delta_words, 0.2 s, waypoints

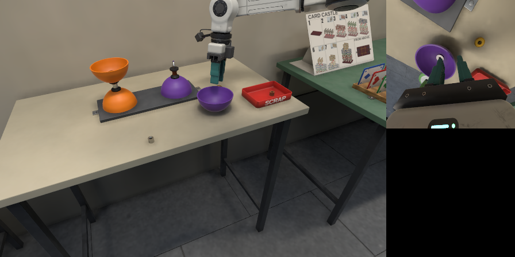R 67 373 769, -9 98 -17, 46 20 86, 32. Base. Camera 461, -3 61 79, 100 5 0

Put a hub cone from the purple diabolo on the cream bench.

R left 42 up 18 away 17 tipnear 1 tipleft 1 open 18 B500499500
